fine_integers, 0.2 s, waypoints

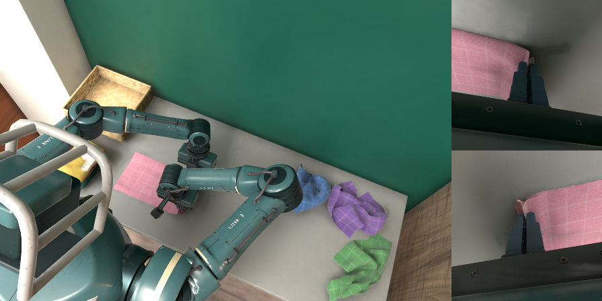R 322 -91 819, 3 -3 -100, -2 100 -3, 3. L 426 -93 820, -24 -3 -97, 0 -100 3, 3. Base. Camera -15 -329 1911, 46 15 -88, 39 -92 5
32221,-9089,81858,-256,31132,-414,281,42555,-9280,81998,30893,-21,-3764,306,0,0,0

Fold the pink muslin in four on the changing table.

32009,-6702,85483,-251,30937,-1206,57,43224,-6499,84876,30417,40,-3145,0,-31,-24,1
